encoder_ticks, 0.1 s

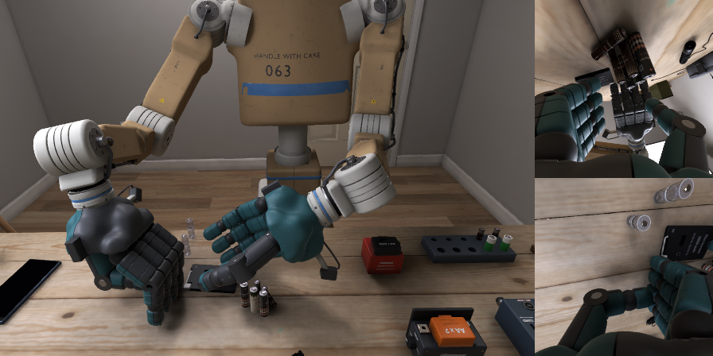R joints 42 26 71 -144 101 103, 653 -310 21, 15 18 -97, 9 98 20, 1, tips 0 30 144, 43 56 183, 14 56 183, -14 56 183, -43 56 183. L joints 46 -6 61 -125 77 3, 635 -158 76, 9 -86 -50, 95 -7 30, 78, tips 0 54 180, 43 -51 184, 14 -51 184, -14 -51 184, -43 -51 184. Torso joints 461. Camera 1053 -69 461, -88 -2 -48, -1 100 -3
2529,2349,2853,409,3202,3217,1,0,30,144,43,56,183,14,56,183,-14,56,183,-43,56,183,2577,1978,2743,625,2928,2082,78,0,54,180,43,-51,184,14,-51,184,-14,-51,184,-43,-51,184,461

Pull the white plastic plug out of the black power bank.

2530,2334,2865,388,3205,3221,0,0,30,144,43,53,183,14,53,183,-14,53,183,-43,53,183,2563,1975,2741,623,2914,2058,83,0,54,180,43,-68,184,14,-50,183,-14,-50,183,-43,-50,183,461
